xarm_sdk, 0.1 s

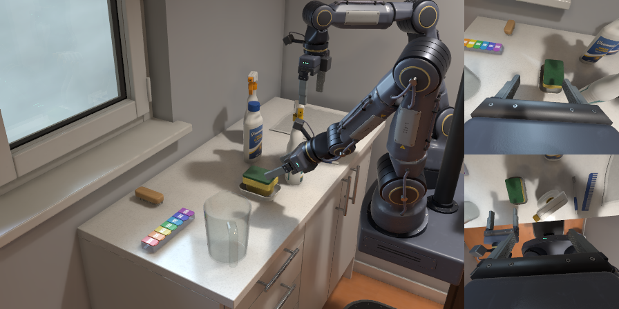R 370 72 317, 0 0 -100, 0 -100 0, 110. L 394 223 138, 79 -1 -61, 3 -100 5, 88. Camera -127 1298 813, 47 -75 -47, -85 -53 0
right.set_servo_cartesian([369.8, 71.8, 317.2, 179.9, 0.1, 0.0])
right.set_gripper_position(850)
left.set_servo_cartesian([393.8, 223.0, 138.3, 175.6, -52.2, 5.0])
left.set_gripper_position(680)

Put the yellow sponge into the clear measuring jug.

right.set_servo_cartesian([370.2, 71.4, 317.2, 180.0, 0.1, 0.0])
left.set_servo_cartesian([417.9, 199.4, 116.6, 177.3, -57.2, 3.1])
